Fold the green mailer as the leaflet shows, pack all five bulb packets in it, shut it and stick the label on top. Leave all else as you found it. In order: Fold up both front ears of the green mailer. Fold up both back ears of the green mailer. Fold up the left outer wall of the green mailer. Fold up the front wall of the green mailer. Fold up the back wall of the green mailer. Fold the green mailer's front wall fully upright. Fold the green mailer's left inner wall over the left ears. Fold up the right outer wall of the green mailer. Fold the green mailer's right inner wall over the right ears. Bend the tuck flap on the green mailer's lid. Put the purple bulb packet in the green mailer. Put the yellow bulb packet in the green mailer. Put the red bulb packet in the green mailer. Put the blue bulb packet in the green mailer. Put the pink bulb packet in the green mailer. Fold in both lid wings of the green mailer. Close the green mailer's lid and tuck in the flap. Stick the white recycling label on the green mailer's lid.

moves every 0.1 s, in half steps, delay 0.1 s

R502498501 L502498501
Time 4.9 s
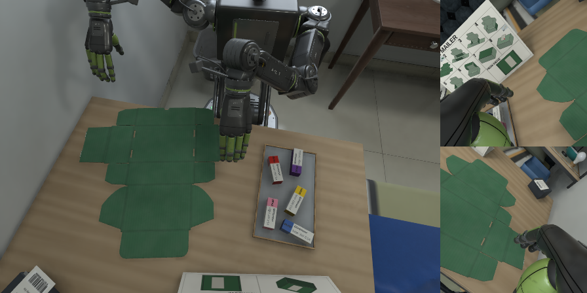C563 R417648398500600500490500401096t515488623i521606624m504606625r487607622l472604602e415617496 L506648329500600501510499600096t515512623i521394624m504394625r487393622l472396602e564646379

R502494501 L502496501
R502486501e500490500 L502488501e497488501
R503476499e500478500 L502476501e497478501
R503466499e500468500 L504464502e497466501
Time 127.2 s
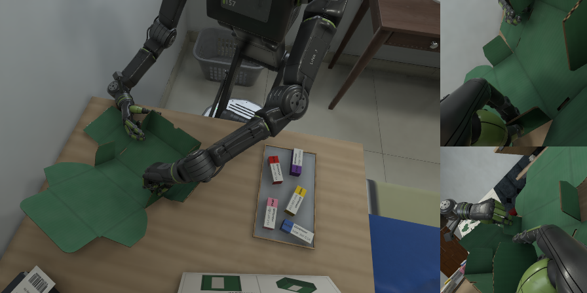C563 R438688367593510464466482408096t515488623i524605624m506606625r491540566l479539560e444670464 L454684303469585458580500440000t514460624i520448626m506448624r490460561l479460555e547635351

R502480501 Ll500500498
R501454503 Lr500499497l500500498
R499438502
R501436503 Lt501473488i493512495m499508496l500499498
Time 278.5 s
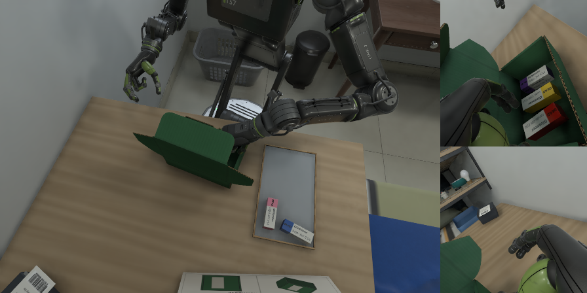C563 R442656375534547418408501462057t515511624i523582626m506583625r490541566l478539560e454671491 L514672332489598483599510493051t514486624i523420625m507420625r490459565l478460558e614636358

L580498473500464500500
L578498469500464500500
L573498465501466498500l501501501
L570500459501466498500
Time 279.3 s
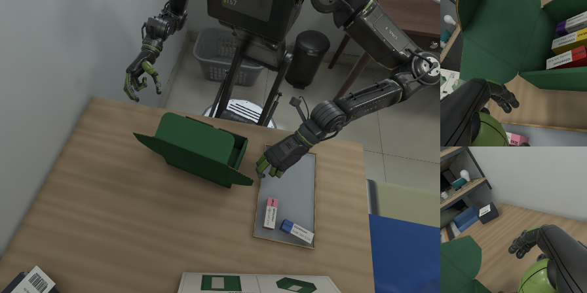C563 R442656375534547418408501462057t515511624i523582626m506583625r490541566l478539560e454671491 L542673315498598480590510542053t514487624i523419625m507419625r490459566l479461560e632623367

L536510424500466500500
L534510423500466500500t500501500i500499500m500499500
L535510421499464497500t500501500
L535510421498464499500t500501500i500499500
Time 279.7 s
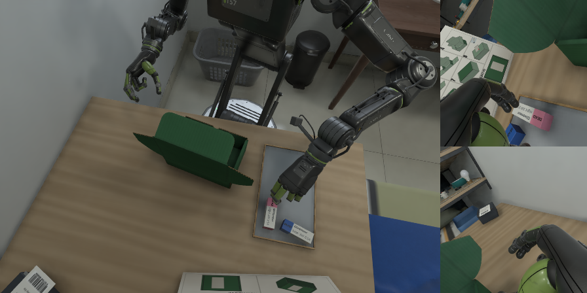C563 R442656375534547418407501462057t515511624i523582626m506583625r490541566l478539560e454671491 L551676298503598480577510564054t515488624i523419625m507418625r490459566l479461560e630626366

L535510421498464499500t500501500
L535510421498464499500i500499500m500499500
L534508423498464499500e462518477
L525506441500474500500
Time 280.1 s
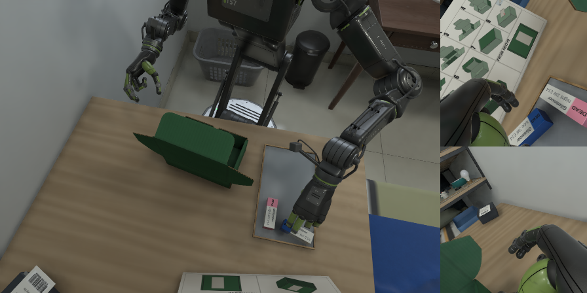C563 R442656375534547418407501462057t515511624i523582626m506583625r490541566l478539560e454671491 L560679279509598483554510584056t515489624i523418625m507417626r490459566l479461560e622632362

L512500472498488499500
L502498496
hold
L498498504500500500500
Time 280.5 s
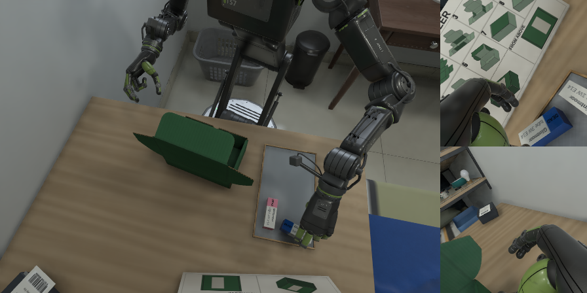C563 R442656375534547418407501462057t515511624i523582626m506583625r490541566l478539560e454671491 L562679275511598483549510586057t515489624i523418625m507417626r490459566l479461560e620633360

L499498502
hold
L496516503
L492554503500496500500
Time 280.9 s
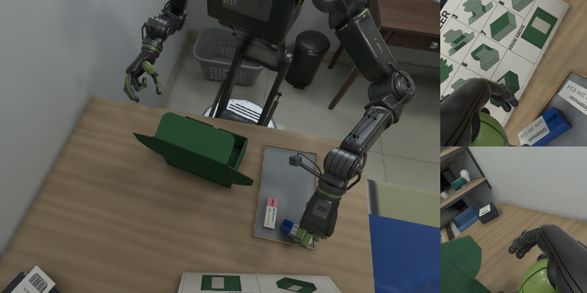C563 R442656375534547418407501462057t515511624i523582626m506583625r490541566l478539560e454671491 L561680275510598483549510586057t515489624i523418625m507417626r490459566l479461560e620633360

L491576504
L494568504
L498544504
L498518504
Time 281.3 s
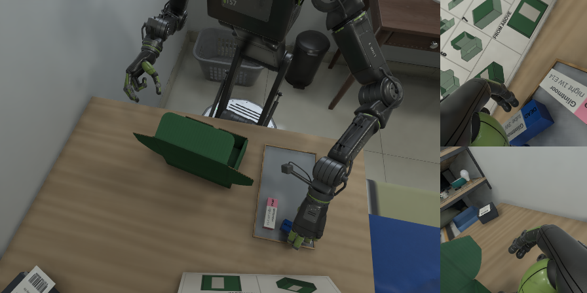C563 R442657374534547419407501462057t515511624i523582626m506583625r490541566l478539560e454671491 L560695276511598484548509587057t515489624i523417625m507417626r490459566l479461560e616640362

L501502503
hold
Lt500488500i500512500m500512500
hold
Lt500488500i500512500m500513500
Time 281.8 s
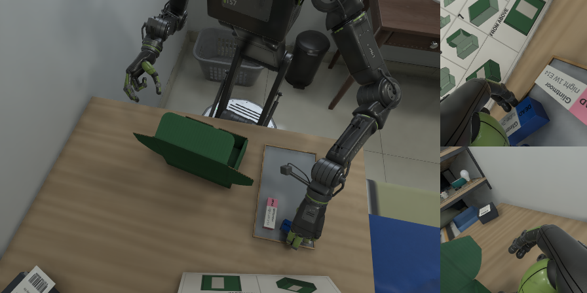C563 R442656375534547418407501462057t515511624i523582626m506583625r490541566l478539560e454671491 L560696276511598483548510587046t515484625i524423626m507423626r490459566l479461560e616640362

Lt500490500
Lt500497500i500505500m500506500
Lt500501500i500501500m500502500
Lt501496498i500504499m500504498r500500499l500500499
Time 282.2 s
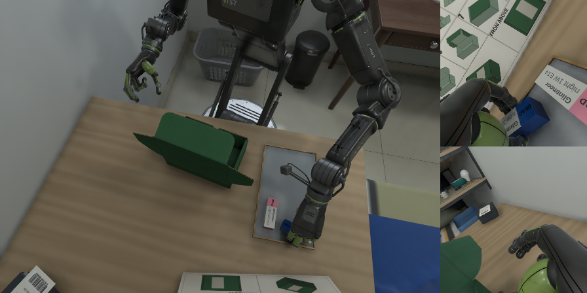C563 R442656375534547418407501462057t515511624i523582626m506583625r490541566l478539560e454671491 L560696276511598483548510587030t515476625i524431626m507431626r490459566l479461560e616640362

Lt501489497i499505498m499505497r500500497l500500497
Lt501485496i499506498m499506497
Lr500500497l501500497
Li500506499m500506498r500500497l501499497
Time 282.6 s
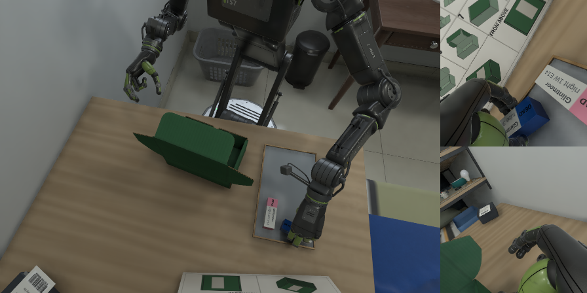C563 R442656375534547418407501462057t515511624i523582626m506583625r490541566l478539560e454671491 L560696276511598483548510587027t515475624i523433625m506433625r490460564l479461557e616640362

hold
Lr500500497l500500498
Lr499500497l500500498
hold
